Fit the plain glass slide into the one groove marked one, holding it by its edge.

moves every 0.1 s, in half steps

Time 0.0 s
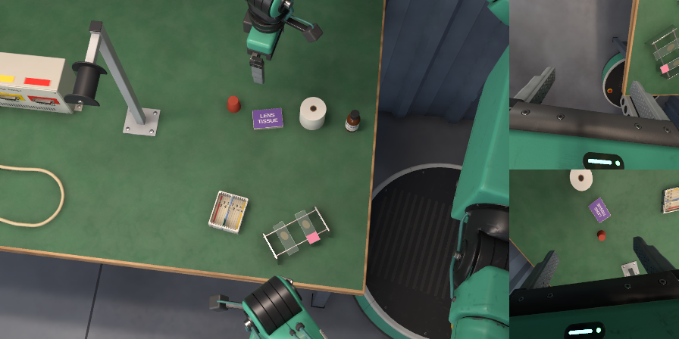C570 R500783411500600500466500406110e564741477 L500802281500600500533500594110e560751209

R504498500500500500478 L504498500
R505502491
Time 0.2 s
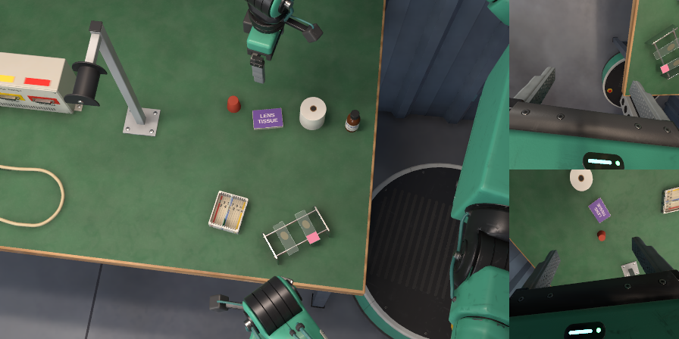C570 R500783410500600500466500406095e564741477 L500802281500600500533500594110e560751209

R505510474
R508522455500496502500
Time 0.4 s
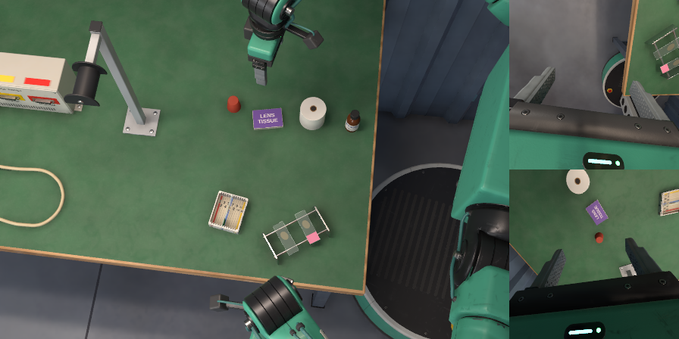C570 R501785406500600500466500406088e563741476 L500802281500600500533500594110e560751209

R512530437498492504500
R516536421495490507500
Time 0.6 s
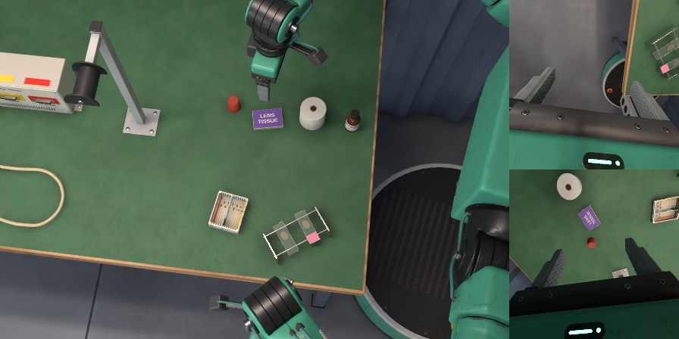C570 R502789398498600499470498405088e560743473 L500802281500600500533500594110e560751209

R517542413495486509500
R517546409495480511500
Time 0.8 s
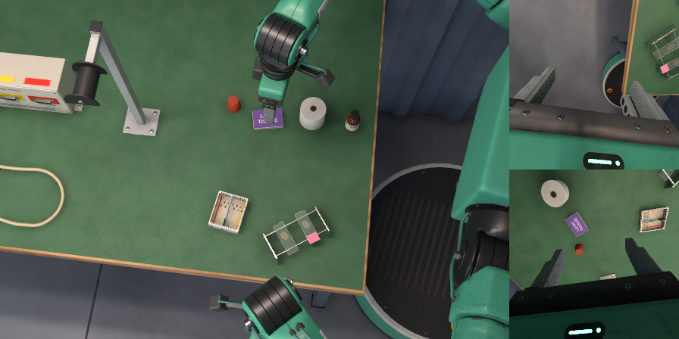C570 R503794388495600497476496403088e557745470 L500802281500600500533500594110e560751209

R516546407494476515500e471514458
R515546409494474517500e473514458
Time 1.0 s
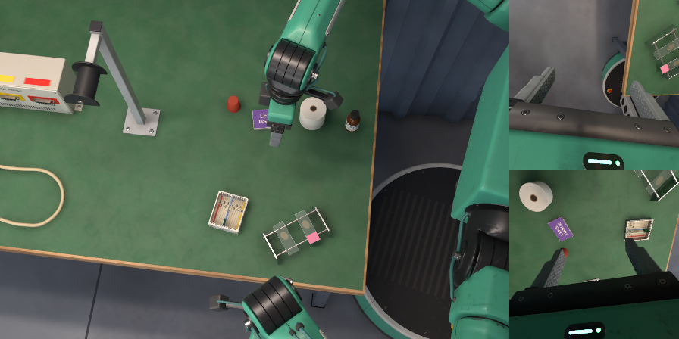C570 R505799378489599494486493401088e554746465 L500802281500600500533500594110e560751210

R517546411496472520500e471526458
R517550413496470520500e471528456
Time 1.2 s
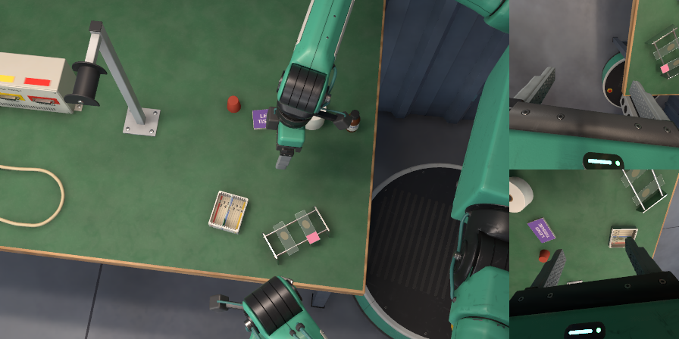C570 R506805368483598491497491400088e550749460 L500802281500600500533500594110e560751210

R515550415495468522500
R512550419497468524500
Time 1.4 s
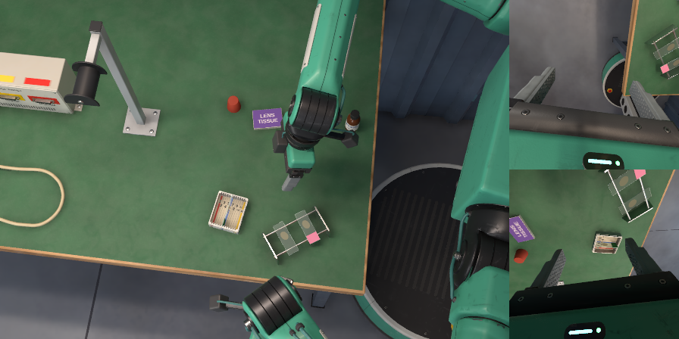C570 R507811358476596488510490401088e548751455 L500802281500600500533500594110e560751210

R514552419497468524500
R514556421499468524500
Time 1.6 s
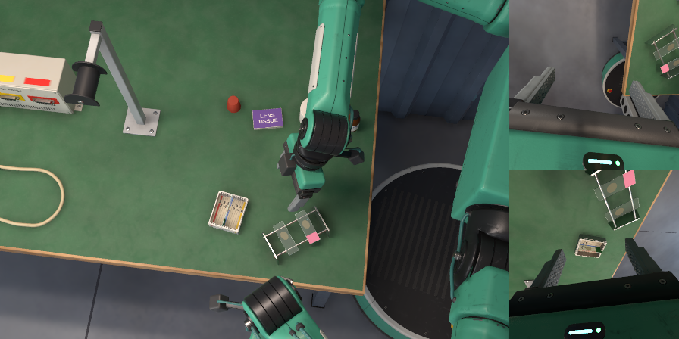C570 R509817349469594484524491403088e545754450 L500802281500600500533500594110e560751210

R511560427501470524500
R510560435501472524500
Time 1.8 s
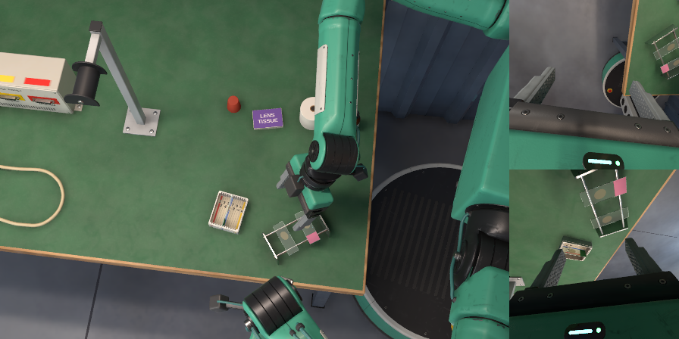C570 R509824341463591481535495407088e542757444 L500802281500600500533500594110e560751210

R509560445501476522500
R507556463502482516500
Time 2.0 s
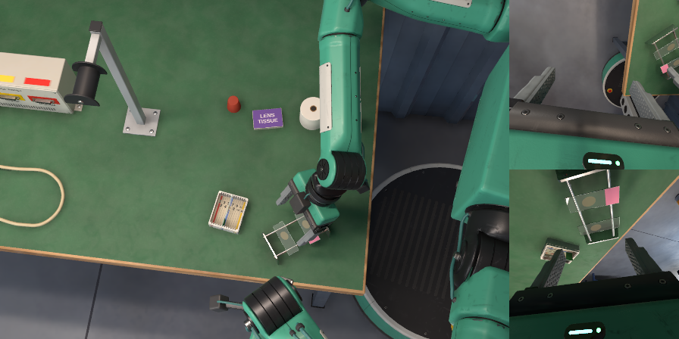C570 R510831335458588478543499410088e541760438 L500802281500600500533500594110e560751210

R504546480501490510500
R503528492500496504500
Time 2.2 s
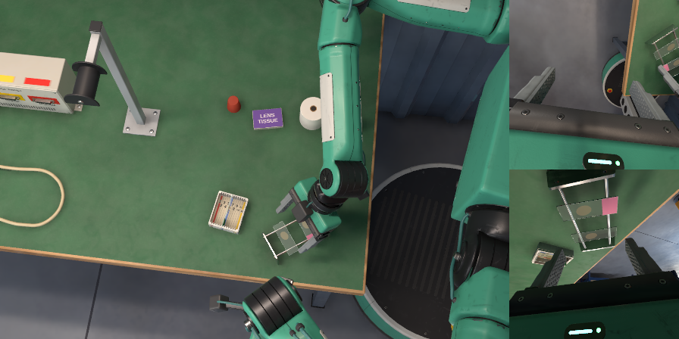C570 R510836333456587477546500411088e540763436 L500802281500600500533500594110e560751210

R502510500
hold
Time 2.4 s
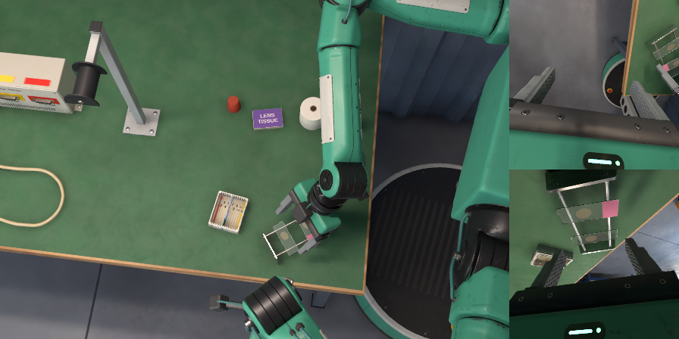C570 R510836333456587477546500411088e540764435 L500802281500600500533500594110e560751210

hold
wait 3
R504496502
